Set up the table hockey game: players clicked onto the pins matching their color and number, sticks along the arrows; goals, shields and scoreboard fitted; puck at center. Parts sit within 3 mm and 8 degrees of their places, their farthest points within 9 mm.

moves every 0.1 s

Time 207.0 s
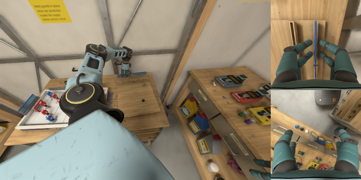C550 R593578236500600500440500580112t519434631i519566631m481566631r481434631e586505162 L474637411482598497483500598016t519516631i519484631m481484631r481516631e454556347 E553550

hold
Li500505500r500495500
Lt500496500i500505500m500504500r500495500
Lt500496500i500505500m500504500r500495500
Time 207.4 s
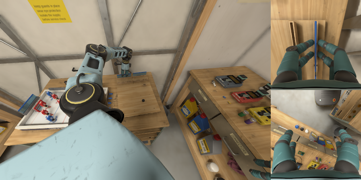C550 R593578236500600500440500580112t519434631i519566631m481566631r481434631e586505162 L474637411482598497483500598007t519512631i519489631m481488631r481511631e454556347 E553550

Li500505500r500495500
Lt500496500i500505500m500504500r500495500
Lt500496501i500500499m500504501r500499500
Lt500499500i500503499m500501500r500497499
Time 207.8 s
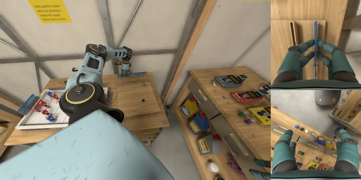C550 R593578236500600500440500580112t519434631i519566631m481566631r481434631e586505162 L474637411482598497482500598001t519509631i519491632m481491631r481509632e454556347 E553550

Lt500491495i500517491m500514492r500483491
Lt500483489i500531481m500528482r500470481
Lt500477485i500537473m500535474r500464473
L500492498m500533475
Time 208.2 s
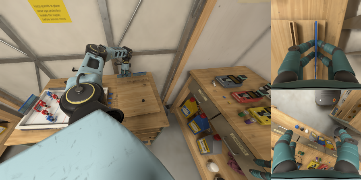C550 R593578236500600500440500580112t519434631i519566631m481566631r481434631e586505162 L474637411482598497482500598000t519507630i519493631m481493630r481506631e454556347 E553550

L500480498
L497470497t500479487m500533476
L491466495
L477465491
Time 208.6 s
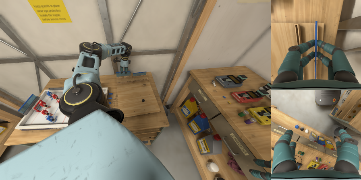C550 R593578236500600500440500580112t519434631i519566631m481566631r481434631e586505162 L472628410483598497483500598000t519507630i519493631m481493630r481506631e450553346 E553550

L460465485500501500500
L445466479500502500500
L434469475500502500500
L429473473500502500500e447514462
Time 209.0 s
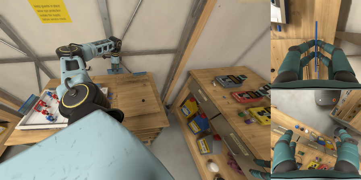C550 R593578236500600500440500580112t519434631i519566631m481566631r481434631e586505162 L454617404483599498484499599000t519507630i519493631m481493630r481506631e432552338 E553550

L427477473499502500500
L427481472499502500500
L426483472499502501500
L424483472500502501500e470511462
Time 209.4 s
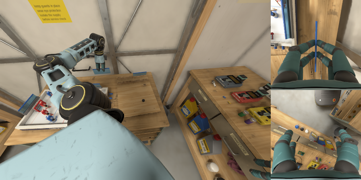C550 R593578236500600500440500580112t519434631i519566631m481566631r481434631e586505162 L430610395483599498487499599000t519507630i519493631m481493630r481506631e417558324 E553550

L424483472500502501500e475509464
L424483471499503501500e479506465
L424484471e482500467
L424485472499503501500e485497470
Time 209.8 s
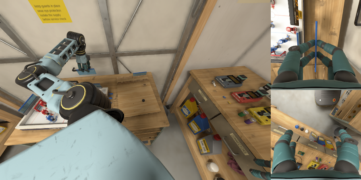C550 R593578237500600500440500580112t519434631i519566631m481566631r481434631e586505162 L404604386483599499490500599000t519507630i519493631m481493630r481506631e410560312 E553550

L424485472500502501500e488497475
L424485472500502501500e491496478
L423486472500502501500e493492485
L423487472500503501500e495489490
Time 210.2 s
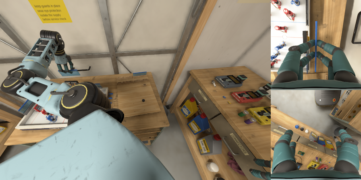C550 R593578237500600500440500580112t519434631i519566631m481566631r481434631e586505162 L382600378484599499492500600000t519507630i519493631m481493630r481506631e406559305 E553550

L423488472e497486498
L428494473500502502500e500488502
L435505476500502502500e503491509
L450523481e504500511
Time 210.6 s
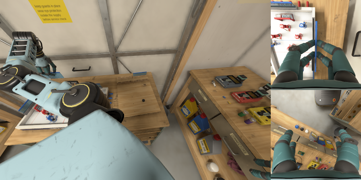C550 R593578237500600500440500580112t519434631i519566631m481566631r481434631e586505162 L355600368484599499494500600000t519507630i519493631m481493630r481506631e406555305 E553550

L469543488e504512509
L485551494e504520506
L495547498
L499532499
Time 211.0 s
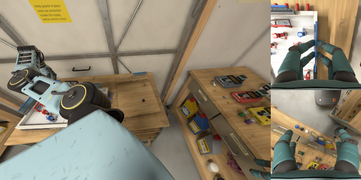C550 R593578237500600500440500580112t519434631i519566631m481566631r481434631e586505162 L349616366483599499495500600000t519507630i519493631m481493630r481506631e408560307 E553550

L500516499
hold
hold
hold
hold
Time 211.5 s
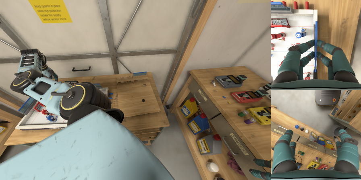C550 R593578237500600500440500580112t519434631i519566631m481566631r481434631e586505162 L349618366482598499495500600000t519507630i519493631m481493630r481506631e408562308 E553550

L501504499
L502508498499499500500
L502510498
L501509498
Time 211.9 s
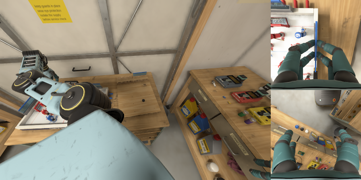C550 R593578237500600500440500580112t519434631i519566631m481566631r481434631e586505162 L349620366482598499495500600000t519507630i519493631m481493630r481506631e408562308 E553550

L501508499
L501508499
L501508499
L500510499
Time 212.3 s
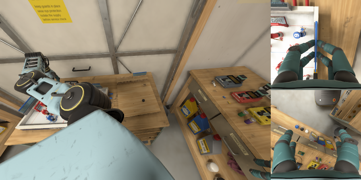C550 R593578237500600500440500580112t519434631i519566631m481566631r481434631e586505162 L349623366482598498494501600000t519507630i519493631m481493630r481506631e408563309 E553550

L500512499
L500512499
L500513499
L500512499
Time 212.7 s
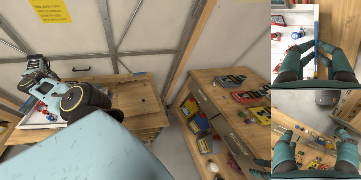C550 R593578237500600500440500580112t519434631i519566631m481566631r481434631e586505163 L349626366482598498494500600000t519507630i519493631m481493630r481506631e409564310 E553550

L500511499
hold
L499506500
L500502500
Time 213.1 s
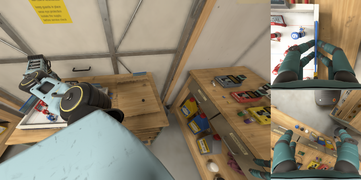C550 R593578237500600500440500580112t519434631i519566631m481566631r481434631e586505164 L349626367482598499494500600000t519507629i519494630m481493630r481506631e409565311 E553550

L500501500
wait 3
L500501499t500489494i500519489m500518490r500480489
Lt500499500i500499500m500499500r500499500
L500500499t500502500i500498500m500498500r500502500
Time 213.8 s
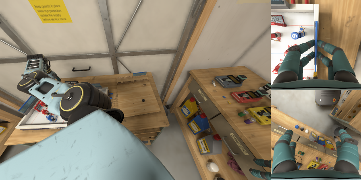C550 R593578237500600500440500580112t519434631i519566631m481566631r481434631e586505163 L349626366482598498494501600000t519508630i519493631m481492630r481507631e409564310 E553550

Lt500504500i500496500m500496500r500504500
L500499499t500507500i500493500m500494500r500508500
L500497499t500508501i500492500m500493501r500509500
L501487499t500505501i500494500m500495501r500506500
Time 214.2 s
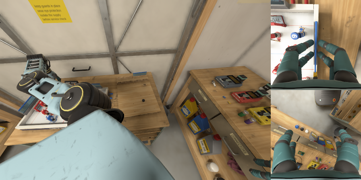C550 R593578237500600500440500580112t519434631i519566631m481566631r481434631e586505162 L349626366482598498494501600009t519513630i519488631m481488630r481512631e409564309 E553550

L504475499t500502501i500498500
L513460502501500498500e493490488
L526450507501500497500
L543453513501499496500
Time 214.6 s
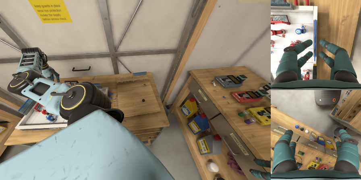C550 R593578237500600500440500580112t519434631i519566631m481566631r481434631e586505162 L353615367484599499494500600016t519516631i519484631m481484631r481516631e407561305 E553550

L558464517501499495500
L569480520501499493500e498503495
L574491522501498492500e502510501
L575500523501498492500e504512507
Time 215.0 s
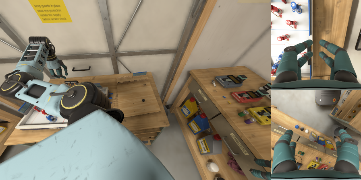C550 R593578237500600500440500580112t519434631i519566631m481566631r481434631e586505162 L374605374490599500493499600016t519516631i519484631m481484631r481516631e405561302 E553550

L575505523501498492500e506513511
L575508522501498492500e507512513
L576509522501499491500e509512516
L576510523501499492500e510508518
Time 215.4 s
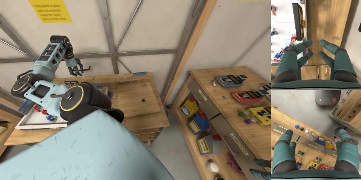C550 R593578237500600500440500580112t519434631i519566631m481566631r481434631e586505162 L399608382497600501490499600016t519516631i519484631m481484631r481516631e408565306 E553550

L576511523501499492500e512507522
L575511523501498492500e513504524
L575511522501498491500e515504526
L575511522501498491500e516501526
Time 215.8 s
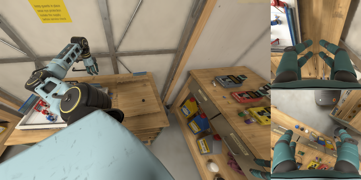C550 R593578237500600500440500580112t519434631i519566631m481566631r481434631e586505162 L421611389505600502489499599016t519516631i519484631m481484631r481516631e412566314 E553550

L575511522501498492500e518497528
L575511522501498492500e520493530
L575511523502498492500e523490532
L574512522502498492500e525486532
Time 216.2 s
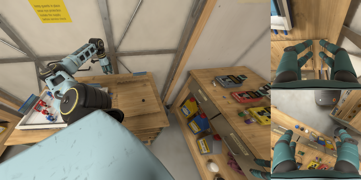C550 R593578237500600500440500580112t519434631i519566631m481566631r481434631e586505162 L450616398514599503486499599016t519516631i519484631m481484631r481516631e418564324 E553550

L573511523502499492500e529478534
L573511523502498492500e534470536
L573512523502498492500
L574513522501498492500
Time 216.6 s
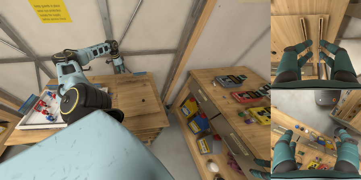C550 R593578236500600500440500580112t519434631i519566631m481566631r481434631e586505162 L475621406522597504484499599016t519516631i519484631m481484631r481516631e429555336 E553550

Re500500500 L574513522501498492500e556483532
L572514522502498492500e560493527
L569516520502498492500
L556515516
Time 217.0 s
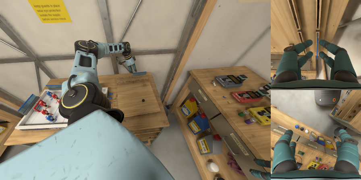C550 R593578236500600500440500580112t519434631i519566631m481566631r481434631e585505162 L499626414530595505483500598016t519516631i519484631m481484631r481516631e449551346 E553550

L541513511501499495500
L523508506
hold
hold
